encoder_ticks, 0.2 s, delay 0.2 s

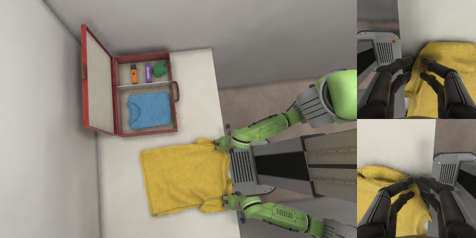R joints -16 -38 13 115 148 96 -13, 283 -151 22, 18 0 -98, -98 0 -18, 6, tips 19 -11 147, 18 11 146, -18 13 147, -18 -12 147. L joints -23 -50 38 98 149 92 -4, 283 128 20, 18 0 -98, 98 0 18, 16, tips 18 16 147, 18 -15 147, -18 -16 146, -18 16 146. Torso joints 834. Base. Camera 515 -77 1257, -2 -19 -98, -99 12 -1
1865,1619,2195,3357,3732,3144,1903,6,19,-11,147,18,11,146,-18,13,147,-18,-12,147,1784,1479,2479,3165,3743,3089,2006,16,18,16,147,18,-15,147,-18,-16,146,-18,16,146,834,0,0,2048

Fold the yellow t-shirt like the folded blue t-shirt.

1865,1610,2199,3361,3727,3169,1891,22,19,-21,147,18,21,146,-18,21,147,-18,-22,147,1781,1469,2485,3168,3739,3116,1996,29,18,24,147,18,-23,147,-18,-23,147,-18,23,147,834,0,0,2048
